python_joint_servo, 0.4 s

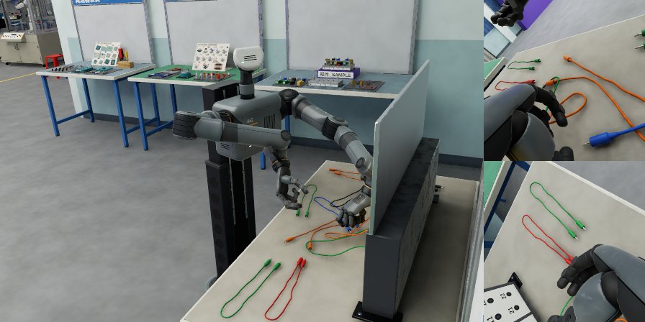R joints 97 84 -97 130 -129 75 54, 544 -237 204, 97 5 -23, -17 -55 -82, 37, tips 17 20 123, 26 73 124, 6 74 124, -13 40 67. L joints 76 14 -62 41 107 -76 -77, 630 -50 38, 0 1 -100, 35 94 1, 14, tips 17 -25 108, 26 -68 109, 6 -44 75, -13 -40 66. Torso joints 662. Base. Camera 1431 -1276 921, -69 61 -39, 68 73 -6
right.servo_j([1.697, 1.466, -1.687, 2.267, -2.251, 1.309, 0.940])
right.gripper.move(0.037)
right.move_thumb(0.017, 0.020, 0.123)
right.move_index(0.026, 0.073, 0.124)
right.move_middle(0.006, 0.074, 0.124)
right.move_ring(-0.013, 0.040, 0.067)
left.servo_j([1.319, 0.236, -1.074, 0.713, 1.870, -1.326, -1.340])
left.gripper.move(0.014)
left.move_thumb(0.017, -0.025, 0.108)
left.move_index(0.026, -0.068, 0.109)
left.move_middle(0.006, -0.044, 0.075)
left.move_ring(-0.013, -0.040, 0.066)
torso.move(0.662)
base.move(0.000, 0.000, 0.000)

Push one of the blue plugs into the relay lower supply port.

right.servo_j([1.698, 1.465, -1.686, 2.267, -2.251, 1.310, 0.940])
right.gripper.move(0.036)
left.servo_j([1.316, 0.244, -1.076, 0.725, 1.869, -1.320, -1.337])
left.move_middle(0.006, -0.044, 0.074)
base.move(0.000, 0.000, 0.001)
